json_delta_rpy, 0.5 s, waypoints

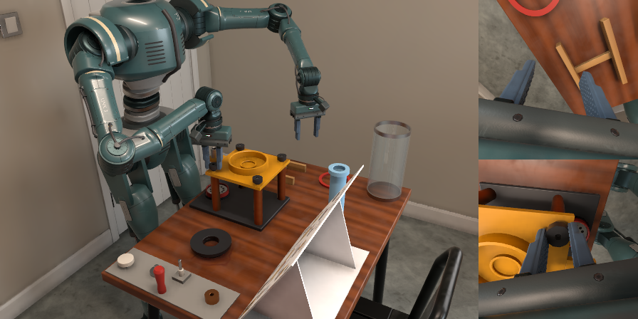R 329 -86 175, 0 0 -100, -95 -32 0, 27. L 469 279 152, 0 1 -100, -66 -75 -1, 58. Base. Camera 1030 -1023 818, -48 74 -47, 85 53 -4

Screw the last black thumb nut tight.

{"right": {"position": {"x": -0.1, "y": -0.9, "z": -1.3}, "rotation": {"roll": 0.0, "pitch": -0.4, "yaw": 2.0}, "grip": 0.35}, "left": {"position": {"x": 0.1, "y": -0.1, "z": 0.1}}}
